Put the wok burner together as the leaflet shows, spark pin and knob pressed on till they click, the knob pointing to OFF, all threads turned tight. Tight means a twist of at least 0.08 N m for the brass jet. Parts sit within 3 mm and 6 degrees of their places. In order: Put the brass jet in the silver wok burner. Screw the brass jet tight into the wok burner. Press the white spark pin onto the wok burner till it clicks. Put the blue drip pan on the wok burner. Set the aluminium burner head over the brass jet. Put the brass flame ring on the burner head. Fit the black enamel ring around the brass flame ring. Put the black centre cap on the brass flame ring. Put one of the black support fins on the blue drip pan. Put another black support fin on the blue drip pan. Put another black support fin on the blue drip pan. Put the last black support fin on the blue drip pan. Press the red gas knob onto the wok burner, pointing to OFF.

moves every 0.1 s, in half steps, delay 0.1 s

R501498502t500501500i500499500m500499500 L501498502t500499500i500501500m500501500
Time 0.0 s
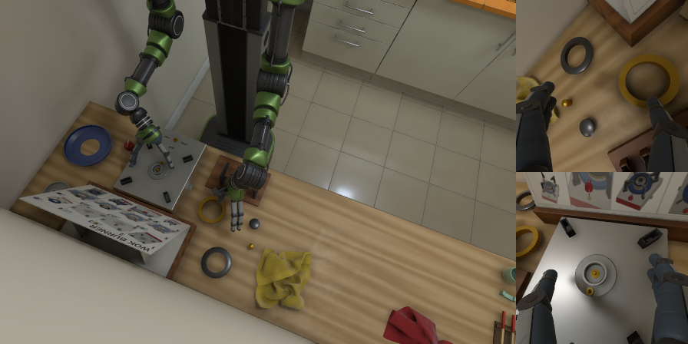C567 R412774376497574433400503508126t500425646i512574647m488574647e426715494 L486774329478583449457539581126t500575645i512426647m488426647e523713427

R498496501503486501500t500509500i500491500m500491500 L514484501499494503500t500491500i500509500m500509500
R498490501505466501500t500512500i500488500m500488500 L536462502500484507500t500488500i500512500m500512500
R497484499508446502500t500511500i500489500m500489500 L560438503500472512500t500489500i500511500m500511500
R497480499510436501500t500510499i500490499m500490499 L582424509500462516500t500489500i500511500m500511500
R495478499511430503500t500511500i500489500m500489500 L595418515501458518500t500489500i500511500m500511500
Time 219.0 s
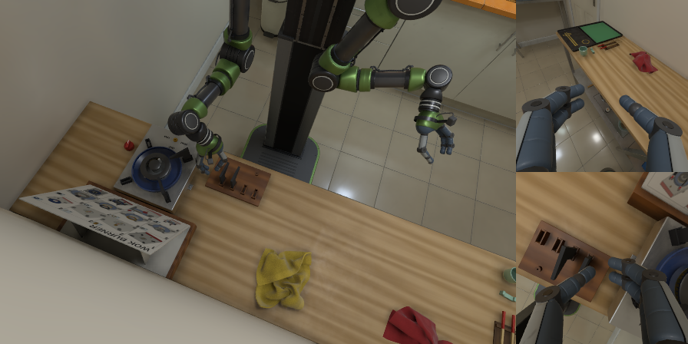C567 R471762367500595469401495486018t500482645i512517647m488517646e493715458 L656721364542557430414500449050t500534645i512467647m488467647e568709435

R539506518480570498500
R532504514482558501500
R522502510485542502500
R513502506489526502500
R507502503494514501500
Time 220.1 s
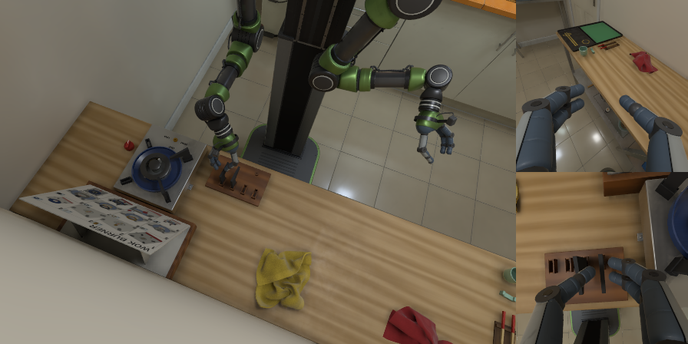C567 R479763370485591461407500536018t500482645i512517647m488517646e501714479 L656720364542557430414500449050t500534645i512467647m488467647e568709435

R499544494498502501500
R498550492
R498544492
R499534494
R500522496
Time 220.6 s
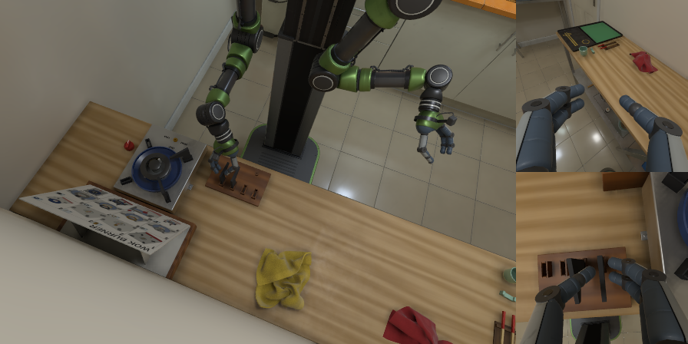C567 R479771368484591461407500538018t500482645i512517647m488517646e501714478 L656720364542557430414500449050t500534645i512467647m488467647e568709435

hold
R500506500
hold
hold
hold
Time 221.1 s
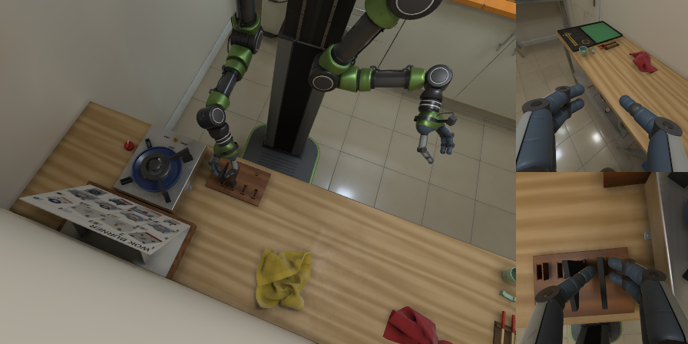C567 R479774368484590461407500537018t500482645i512517647m488517646e500714477 L656720364542557430414500449050t500534645i512467647m488467647e568709435

hold
hold
hold
R498500501
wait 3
Rt500503501i500495500m500496500
Rt500504501m500495500
Ri500494500
Rt500505500i500494500m500495500
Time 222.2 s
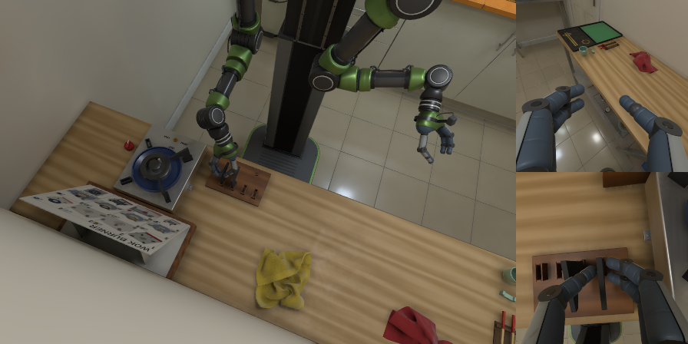C567 R479774368484590461407500537012t500485646i512514647m488513647e500714477 L656720364542557430414500449050t500534645i512467647m488467647e568709435

Rt500506500i500494500m500495500
Rt500506500i500494500m500495500
Rt500502499i500498499m500499500
Rt500507496i500494497m500495498
Rt500514492i500489494m500490495
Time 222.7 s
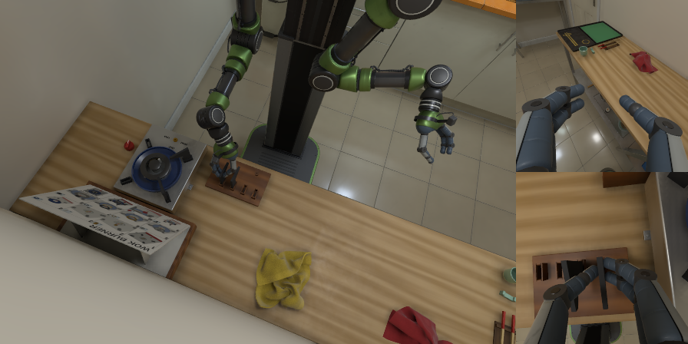C567 R479774368484590460407500537005t500488647i512510648m488510647e500714477 L656720364542557430414500449050t500534645i512467647m488467647e568709435

Rt500518490i500486493m500487493
Rt500517492m500487494
hold
hold
R501494502
R501490502
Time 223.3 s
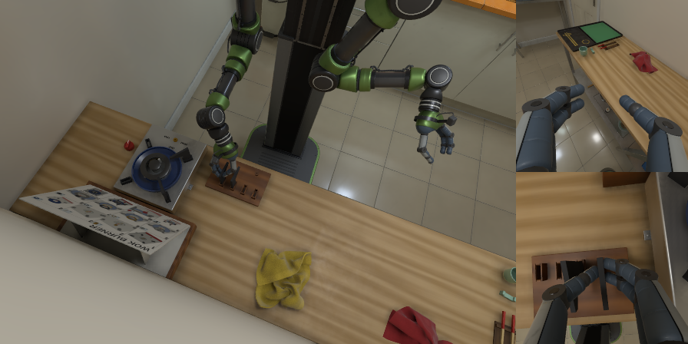C567 R478774368484590461407500537003t500490645i512509647m488509646e500714477 L656720364542557430414500449050t500534645i512467647m488467647e568709435

R501484502
R501482502
R501478502
R501476502
R501472502
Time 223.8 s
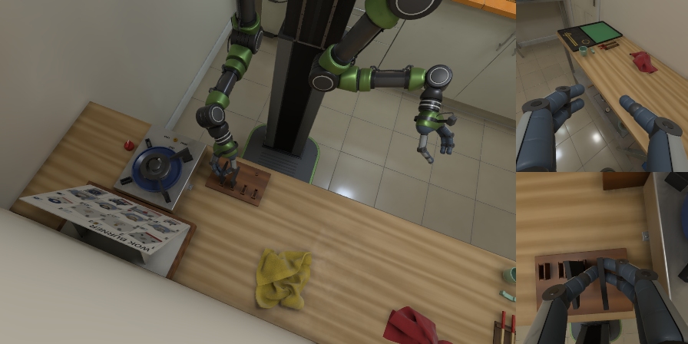C567 R479772368484590461407500537003t500490645i512509646m488509646e500714477 L656720364542557430414500449050t500534645i512467647m488467647e568709435

R501472502
R501470502
R501472502
R501480502
hold
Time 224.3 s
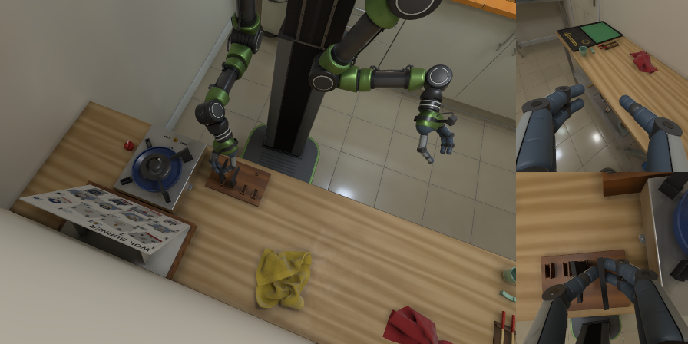C567 R479767368484590460407500537003t500490645i512509646m488509646e501714477 L656720364542557430414500449050t500534645i512467647m488467647e568709435

hold
hold
R487470501500506500500
R469444500500510500500
R445418498500518500500
R424410497501524502500
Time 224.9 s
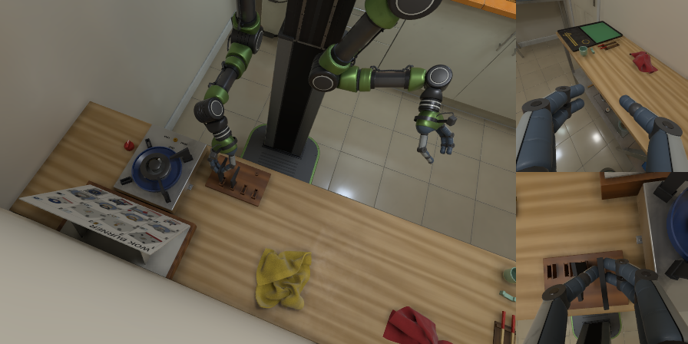C567 R477763368483590461408500539003t500490645i512509647m488509646e501714477 L656720364542557430414500449050t500534645i512467647m488467647e568709435

R405408497501528502500
R392414495502530503500
R384420493502532503500
R379428493502532503500
R375438494501532502500
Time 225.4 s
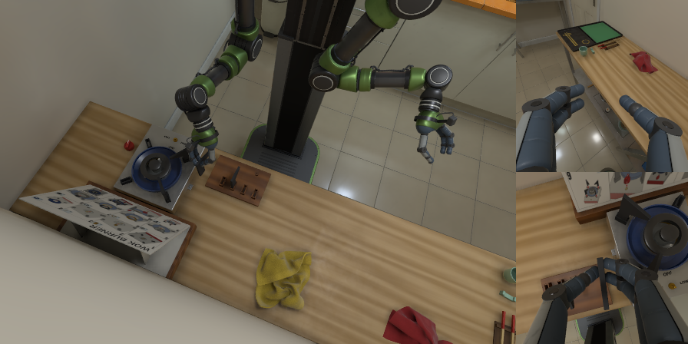C567 R459746366476591465416499555003t500490645i512509647m488509646e499715469 L656721364542557430414500449050t500534645i512467647m488467647e568709435

R370448494501532502500
R366458494502532503500
R364468495502532503500
R363478494502530503500
R361488495502530503500
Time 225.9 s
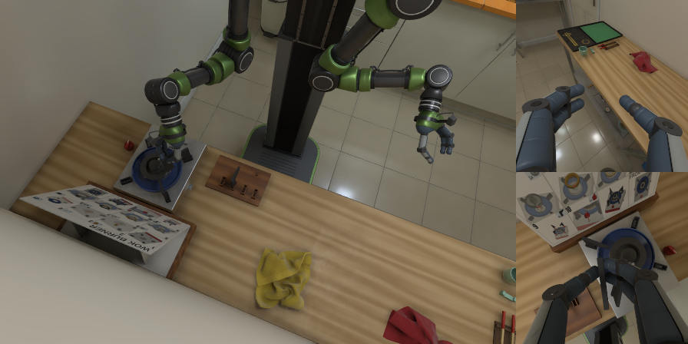C567 R433736365468591472430497572002t500490645i512509647m488509646e490715456 L656720364542557430414500449050t500534645i512467647m488467647e568709435

R360500493502530503500
R363514494502532503500
R369532492501532502500
R378550494501532502500t500515493m500487494
R396568495501530502500
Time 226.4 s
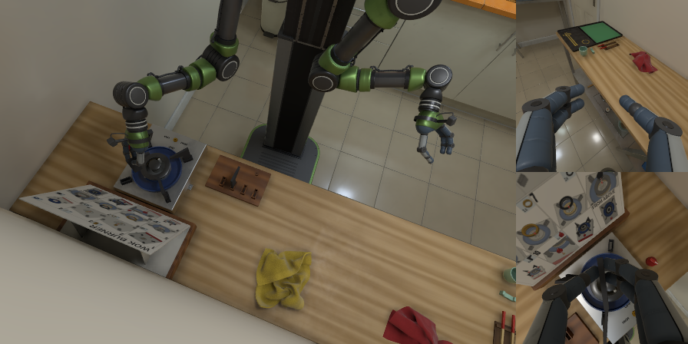C567 R405738363462591481447495585002t500490645i512509647m488509646e477712445 L656720364542557430414500449050t500534645i512467647m488467647e568709435

R421580496502526503500
R450574498502518503500
R476560498501512502500
R492542502
R499528503
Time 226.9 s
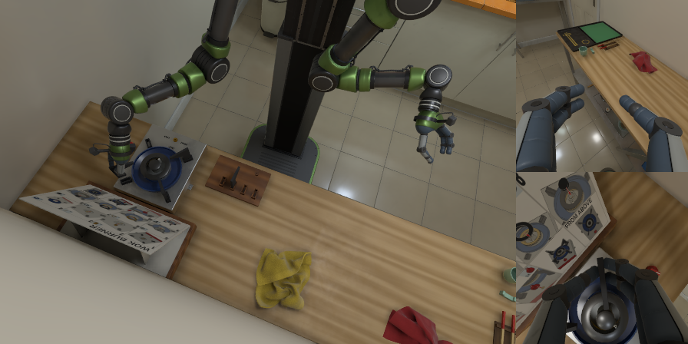C567 R389752362459591489461494592003t500489645i512509646m488509646e470709441 L656720364542557430414500449050t500534645i512467647m488467647e568709435

R501518502
hold
R503504501
hold
hold
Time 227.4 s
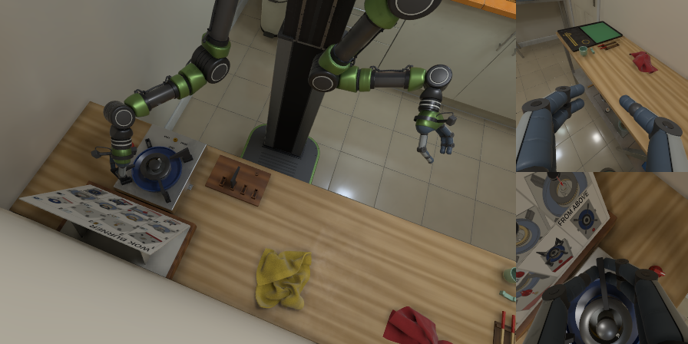C567 R389756362459591489462494592003t500489645i512509646m488509646e470709441 L656720364542557430414500449050t500534645i512467647m488467647e568709435

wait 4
R504496502
hold
hold
hold
R503502501501504502500
R503506501503506505500i500486494m500486494
R504510500503508505500
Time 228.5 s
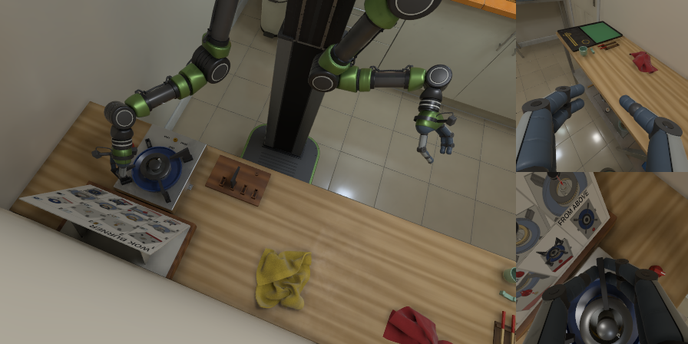C567 R389756362458590490463493593003t500489645i512509646m488509646e471709441 L656720364542557430414500449050t500534645i512467647m488467647e568709435

R504512500
R503512501
R501512502
R501512502
R501512502
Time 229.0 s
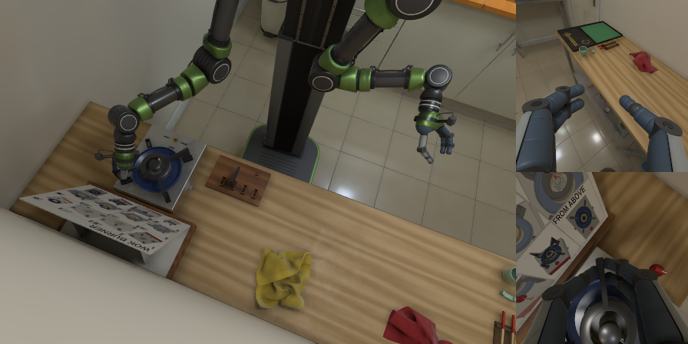C567 R389759362456590492466491594002t500489645i512509647m488509646e471710441 L656720364542557430414500449050t500534645i512467647m488467647e568709435

R503512501
R504514502
R503512501
R501510502
R501508502
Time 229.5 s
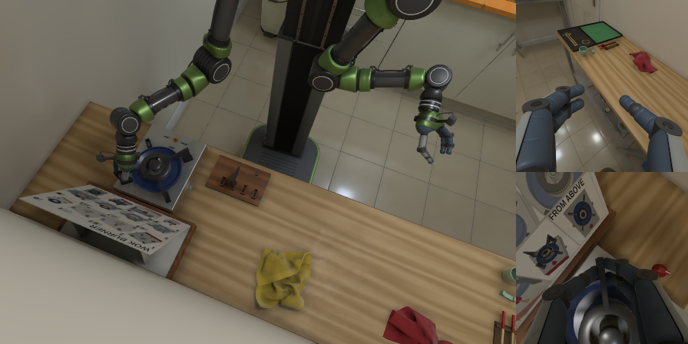C567 R389762362456590492466492594002t500490645i512509647m488509646e472710441 L656720364542557430414500449050t500534645i512467647m488467647e568709435

R501508502
R502506503
R502504503
hold
R501500502t500514494m500486493
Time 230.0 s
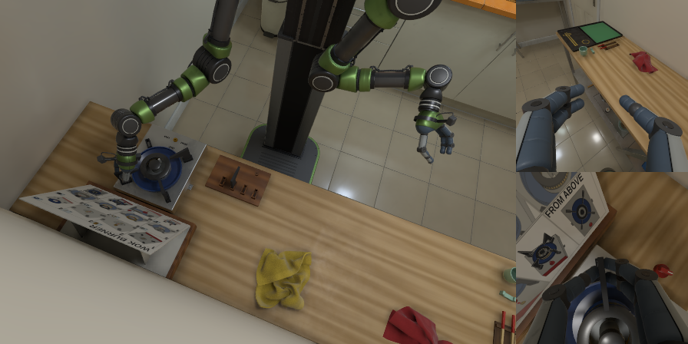C567 R389764362456590492466492594002t500490645i512509647m488509646e471710441 L656720364542557430414500449050t500534645i512467647m488467647e568709435

hold
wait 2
R503500501
R503502501
R504504502
R502508503
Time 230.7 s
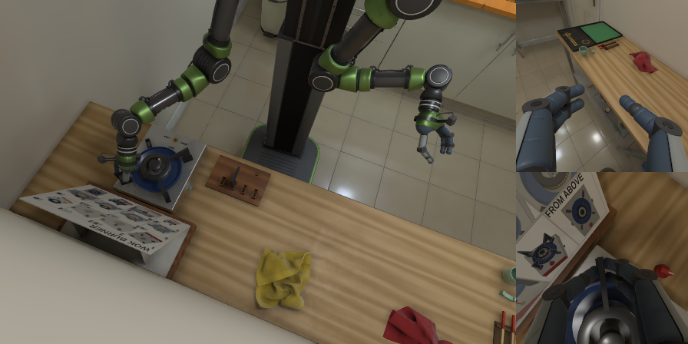C567 R389764362456590492466492594002t500489645i512509647m488509646e471710441 L656720364542557430414500449050t500534645i512467647m488467647e568709435

R502510503
R501498502
hold
hold
R501498502
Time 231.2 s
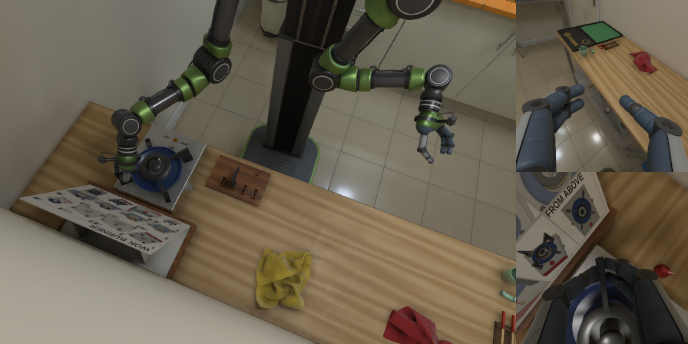C567 R389764362456590492466492594002t500489645i512509647m488509646e471709441 L656721364542557430414500449050t500534645i512467647m488467647e568709435

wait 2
Rt500510496i500490495m500490495
Rt500503499i500497499m500497499
Rt500499500i500501500m500501500
Rt500498500i500502500m500502500
Rt500497500i500503500m500503500
Rt500496500i500505500m500504500
Rt500494500i500506500m500505500
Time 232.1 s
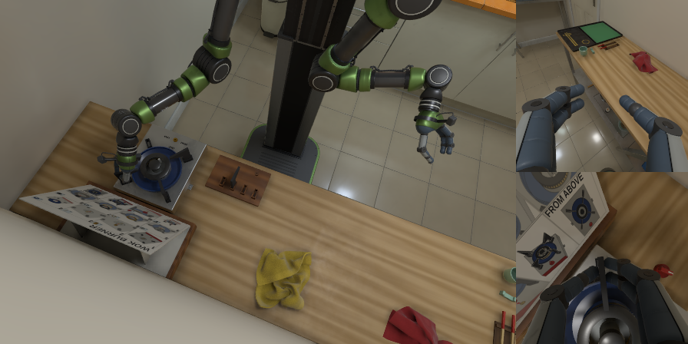C567 R389764362456590492466492594008t500486645i512512647m488512646e471710441 L656720364542557430414500449050t500534645i512467647m488467647e568709435

Rt500496500
Rm500503500
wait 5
R504490502
R511464503
R525440506500498500500
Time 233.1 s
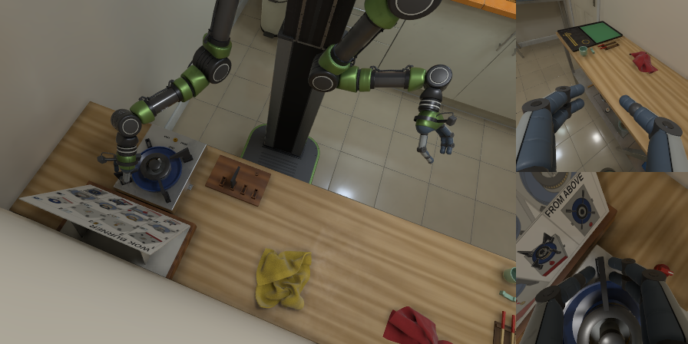C567 R389764362456590492466492594018t500482645i512517647m488517646e471710441 L656720364542557430414500449050t500534645i512467647m488467647e568709435

R554432508498490504500
R583442511495482508500
R613464514491474512500
R629482513490470515500
R639498514489468516500
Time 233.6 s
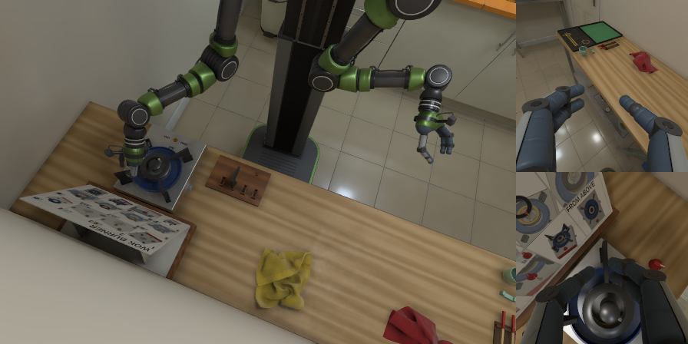C567 R400754363454588487459492591018t500482645i512517647m488517646e479713447 L656720364542557430414500449050t500534645i512467647m488467647e568709435

R641506513487466517500
R641512513486466515500
R641514513485464514500
R639516514484464512500
R639516514484464512500
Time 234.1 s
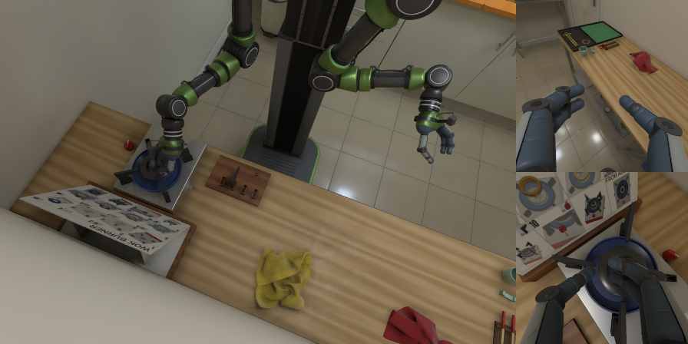C567 R427755365450581469441494580018t500482645i512517647m488517646e497715465 L656720364542557430414500449050t500534645i512467647m488467647e568709435

R639518514483466510500
R639520514483466510500
R638520513481466511500
R637522514480464510500
R637522514480464510500
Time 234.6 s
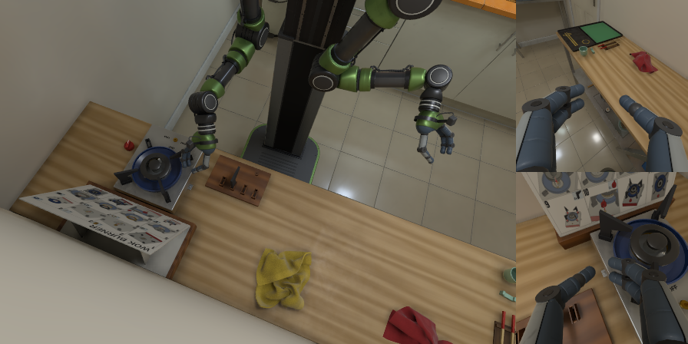C567 R455758366453572449424496565018t500482645i512517647m488517646e506712483 L656720364542557430414500449050t500534645i512467647m488467647e568709435

R635524515481464507500
R628524514483466506500
R618524513484470505500
R597520510486476504500
R574516507488480503500
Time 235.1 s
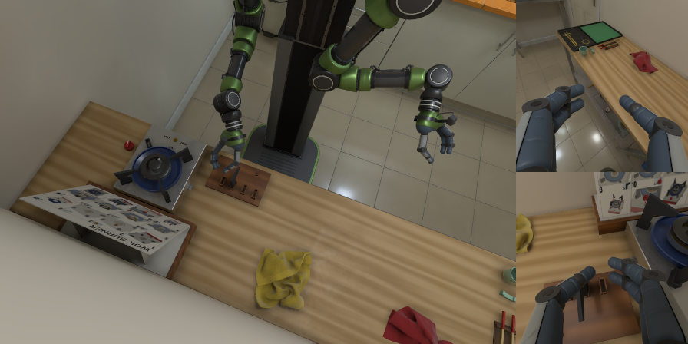C567 R481762368463562431411499546018t500482645i512517647m488517646e502708497 L656720364542557430414500449050t500534645i512467647m488467647e568709435

R550510505491486501500
R530506503
R517502501
hold
R503500501500498500500
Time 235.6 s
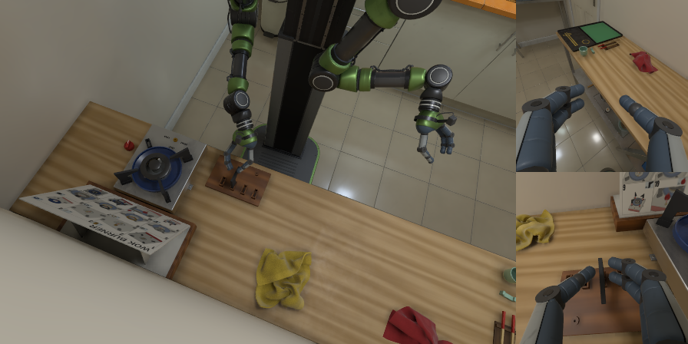C567 R491765369469558424407500538018t500482645i512517647m488517646e498707500 L656720364542557430414500449050t500534645i512467647m488467647e568709435

hold
hold
hold
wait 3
R498500501
hold
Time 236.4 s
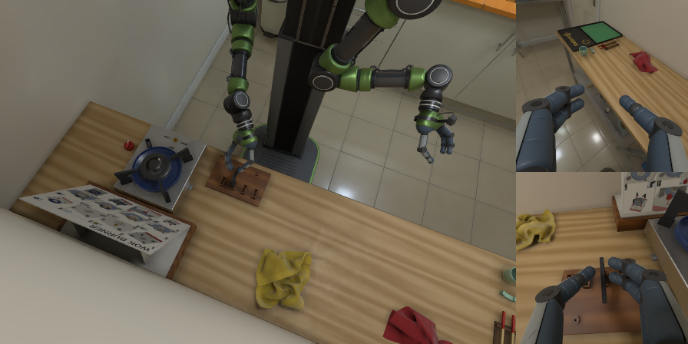C567 R492765369470558424407500537018t500482645i512517647m488517646e498707500 L656720364542557430414500449050t500534645i512467647m488467647e568709435

hold
R500500500
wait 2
R498516492
R493532485
R491546477
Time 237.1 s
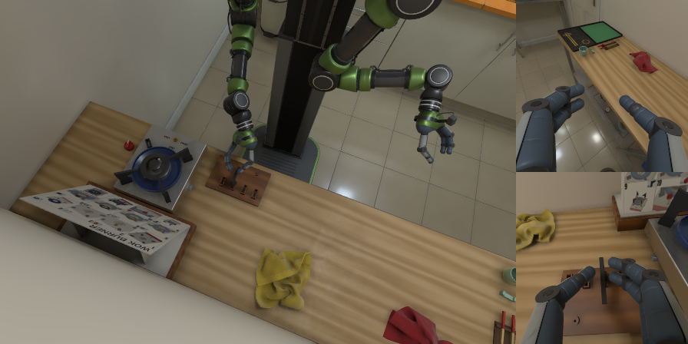C567 R491766369470558424407500537018t500482645i512517647m488517646e498707500 L656720364542557430414500449050t500534645i512467647m488467647e568709435

R490552476
R492546479
R493538485
R497524490
R498514497
